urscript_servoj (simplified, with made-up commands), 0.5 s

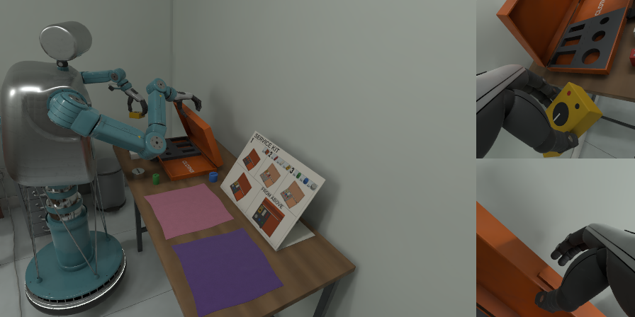R joints 64 7 -46 107 2 -95 45, 598 -30 250, 43 3 -90, 90 6 43, 55, tips 13 14 124, 21 84 125, 4 84 125. L joints 10 73 2 130 76 -65 4, 416 310 137, 0 0 -100, -82 57 0, 50, tips 15 -13 125, 21 -78 125, 4 -78 125. Torso joints 265. Base. Camera 68 -1273 730, 50 73 -47, 85 -51 12
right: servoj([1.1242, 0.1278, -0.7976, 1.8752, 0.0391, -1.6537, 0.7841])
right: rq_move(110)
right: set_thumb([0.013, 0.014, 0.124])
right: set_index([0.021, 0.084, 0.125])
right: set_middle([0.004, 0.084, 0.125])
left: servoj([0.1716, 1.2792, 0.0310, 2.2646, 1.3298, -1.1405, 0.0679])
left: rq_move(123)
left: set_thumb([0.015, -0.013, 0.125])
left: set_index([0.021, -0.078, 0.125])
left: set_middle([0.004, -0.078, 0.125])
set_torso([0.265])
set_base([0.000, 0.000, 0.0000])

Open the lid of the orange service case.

right: servoj([1.3767, 0.0119, -0.7526, 1.3053, 0.1987, -1.4999, 0.7157])
right: rq_move(96)
right: set_thumb([0.015, 0.010, 0.124])
left: rq_move(161)
left: set_thumb([0.017, -0.047, 0.117])
left: set_index([0.020, -0.056, 0.120])
left: set_middle([0.004, -0.066, 0.122])
